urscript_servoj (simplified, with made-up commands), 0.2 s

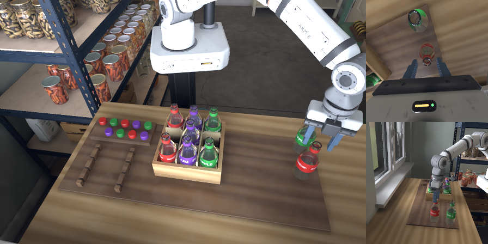R joints -31 57 56 0 67 58, 672 363 168, 0 0 -100, 46 89 0, 50. Torso joints 536. Camera 1067 11 702, -69 -1 -73, 4 100 -5
servoj([-0.5367, 0.9939, 0.9811, -0.0033, 1.1661, 1.0196])
rq_move(140)
set_torso([0.536])

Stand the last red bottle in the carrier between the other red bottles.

servoj([-0.5367, 1.0095, 0.9903, -0.0033, 1.1407, 1.0196])
